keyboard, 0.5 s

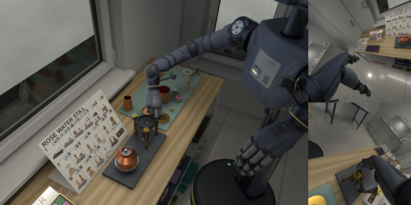R 29 905 925, 0 100 0, 11 0 -99, 34, tips 14 23 125, 24 70 125, 6 74 125, -10 40 65, -21 40 59. L 281 556 410, 0 100 0, 94 0 33, 96, tips 15 12 123, 21 -106 124, 4 -106 125, -13 -107 122, -28 -104 102. Base. Camera 1077, 1 66 75, 100 -2 0

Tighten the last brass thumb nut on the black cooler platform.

R> a29 r36 s1 e2 x1 middle 0 -4 1 ring 0 0 1
